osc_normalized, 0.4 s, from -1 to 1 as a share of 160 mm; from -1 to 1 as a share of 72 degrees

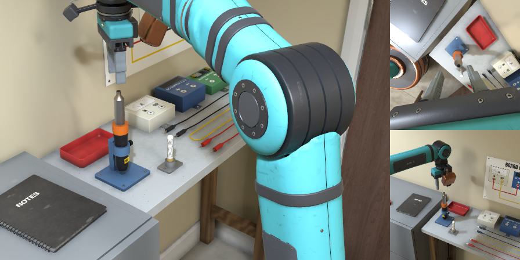R 635 -426 271, 0 0 -100, 72 -70 0, 50. Camera 83 458 723, 33 -80 -50, -92 -40 3

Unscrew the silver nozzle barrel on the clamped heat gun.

[0.013, -0.029, -0.385, -0.003, 0.006, -0.541, 0.09]
